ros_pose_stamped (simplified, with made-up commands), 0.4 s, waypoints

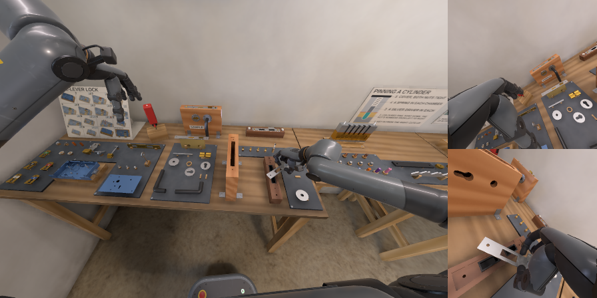R 529 -303 74, 1 1 -100, 94 33 1, 11, tips 17 27 108, 25 63 109, 6 45 63, -13 42 57. L 554 247 389, 0 0 -100, -100 0 0, 96, tips 17 13 122, 29 -106 123, 6 -107 125, -18 -107 121. Base. Camera 131 -6 613, 70 -5 -71, -7 -100 0
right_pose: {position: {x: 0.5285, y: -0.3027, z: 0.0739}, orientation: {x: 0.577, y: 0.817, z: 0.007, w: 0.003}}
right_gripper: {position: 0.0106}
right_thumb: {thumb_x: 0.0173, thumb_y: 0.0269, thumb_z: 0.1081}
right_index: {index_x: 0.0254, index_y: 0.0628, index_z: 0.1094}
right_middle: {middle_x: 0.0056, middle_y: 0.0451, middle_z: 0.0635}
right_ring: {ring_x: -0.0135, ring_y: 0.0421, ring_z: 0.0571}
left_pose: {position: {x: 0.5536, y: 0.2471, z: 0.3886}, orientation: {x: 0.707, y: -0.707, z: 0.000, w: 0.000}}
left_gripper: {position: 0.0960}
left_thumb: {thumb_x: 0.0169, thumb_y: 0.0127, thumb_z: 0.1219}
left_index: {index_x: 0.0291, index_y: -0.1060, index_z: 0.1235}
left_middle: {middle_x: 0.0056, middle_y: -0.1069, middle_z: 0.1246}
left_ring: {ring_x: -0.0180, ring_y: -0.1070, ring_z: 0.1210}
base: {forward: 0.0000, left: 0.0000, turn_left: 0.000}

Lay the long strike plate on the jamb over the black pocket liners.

right_pose: {position: {x: 0.5263, y: -0.2884, z: 0.0742}, orientation: {x: 0.446, y: 0.895, z: 0.010, w: 0.001}}
right_gripper: {position: 0.0000}
right_thumb: {thumb_x: 0.0176, thumb_y: 0.0299, thumb_z: 0.1063}
right_index: {index_x: 0.0253, index_y: 0.0575, index_z: 0.1070}
right_middle: {middle_x: 0.0056, middle_y: 0.0452, middle_z: 0.0634}
right_ring: {ring_x: -0.0133, ring_y: 0.0414, ring_z: 0.0576}
left_pose: {position: {x: 0.5535, y: 0.2473, z: 0.3887}, orientation: {x: 0.707, y: -0.707, z: 0.000, w: 0.000}}
